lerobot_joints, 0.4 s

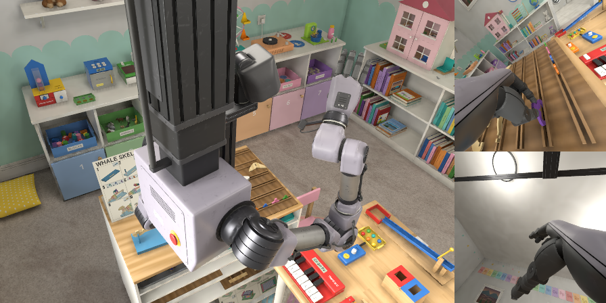R joints 57 6 132 -152 57 -170, 461 -76 909, 87 49 4, -3 -3 100, 96, tips 15 -12 123, 26 105 124, 5 106 125, -16 106 122, -40 102 103. L joints -13 11 95 5 -43 10, 409 346 64, 4 -1 -100, -99 -11 -4, 3, tips 15 -33 125, 21 -58 126, 5 -43 74, -11 -40 66, -27 -38 59. Torso joints 633. Base. Camera -365 -600 1388, 48 60 -64, 79 -62 2
{"right_j1.pos": 57.4, "right_j2.pos": 5.8, "right_j3.pos": 131.8, "right_j4.pos": -151.8, "right_j5.pos": 57.3, "right_j6.pos": -169.9, "right_grip.pos": 100, "right_thumb_x.pos": 15.0, "right_thumb_y.pos": -12.1, "right_thumb_z.pos": 123.1, "right_index_x.pos": 25.9, "right_index_y.pos": 105.5, "right_index_z.pos": 124.4, "right_middle_x.pos": 5.0, "right_middle_y.pos": 106.4, "right_middle_z.pos": 125.3, "right_ring_x.pos": -16.1, "right_ring_y.pos": 106.2, "right_ring_z.pos": 121.7, "right_little_x.pos": -39.7, "right_little_y.pos": 102.0, "right_little_z.pos": 103.2, "left_j1.pos": -13.3, "left_j2.pos": 11.0, "left_j3.pos": 95.4, "left_j4.pos": 5.0, "left_j5.pos": -42.9, "left_j6.pos": 10.2, "left_grip.pos": 3, "left_thumb_x.pos": 15.0, "left_thumb_y.pos": -32.6, "left_thumb_z.pos": 124.6, "left_index_x.pos": 21.4, "left_index_y.pos": -57.8, "left_index_z.pos": 126.1, "left_middle_x.pos": 5.0, "left_middle_y.pos": -43.5, "left_middle_z.pos": 74.0, "left_ring_x.pos": -11.3, "left_ring_y.pos": -40.4, "left_ring_z.pos": 65.8, "left_little_x.pos": -27.1, "left_little_y.pos": -37.9, "left_little_z.pos": 59.1, "t1.pos": 633.2, "forward.pos": 0.0, "left.pos": 0.0, "turn_left.pos": 0.0}

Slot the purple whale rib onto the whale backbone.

{"right_j1.pos": 57.3, "right_j2.pos": 5.8, "right_j3.pos": 131.8, "right_j4.pos": -151.8, "right_j5.pos": 57.3, "right_j6.pos": -169.9, "right_grip.pos": 100, "right_thumb_x.pos": 15.0, "right_thumb_y.pos": -12.0, "right_thumb_z.pos": 123.1, "right_index_x.pos": 25.9, "right_index_y.pos": 105.4, "right_index_z.pos": 124.4, "right_middle_x.pos": 5.0, "right_middle_y.pos": 106.3, "right_middle_z.pos": 125.3, "right_ring_x.pos": -16.1, "right_ring_y.pos": 106.2, "right_ring_z.pos": 121.8, "right_little_x.pos": -39.7, "right_little_y.pos": 102.0, "right_little_z.pos": 103.2, "left_j1.pos": -13.7, "left_j2.pos": 11.4, "left_j3.pos": 97.5, "left_j4.pos": 5.1, "left_j5.pos": -44.6, "left_j6.pos": 10.6, "left_grip.pos": 0, "left_thumb_x.pos": 16.0, "left_thumb_y.pos": -44.6, "left_thumb_z.pos": 120.6, "left_index_x.pos": 20.4, "left_index_y.pos": -46.8, "left_index_z.pos": 121.1, "left_middle_x.pos": 5.0, "left_middle_y.pos": -43.6, "left_middle_z.pos": 68.8, "left_ring_x.pos": -11.4, "left_ring_y.pos": -40.5, "left_ring_z.pos": 61.1, "left_little_x.pos": -27.1, "left_little_y.pos": -38.0, "left_little_z.pos": 55.7, "t1.pos": 633.2, "forward.pos": 0.1, "left.pos": 0.0, "turn_left.pos": 0.0}
